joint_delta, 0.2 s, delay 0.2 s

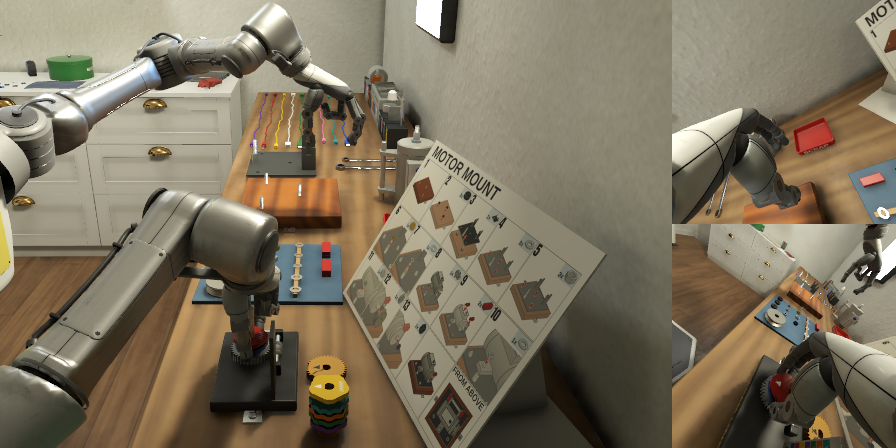R joints 65 46 -44 112 99 -75 -20, 571 -45 49, 0 3 -100, -8 100 3, 41, tips 14 21 134, 25 77 135, 7 78 135, -11 47 60. L joints 76 90 -55 118 73 -83 67, 623 418 205, 2 0 -100, -94 -33 -2, 63, tips 12 -11 134, 26 -90 135, 7 -91 135, -11 -43 71. Torso joints 538. Base. Camera 774 -746 536, -11 91 -40, 99 13 2

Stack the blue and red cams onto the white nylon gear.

R500500500499501499500502t500499500i500501500m500501500r500499500 L500500500500500500500501t500500500i500500500m500499500r500500499 B500500500
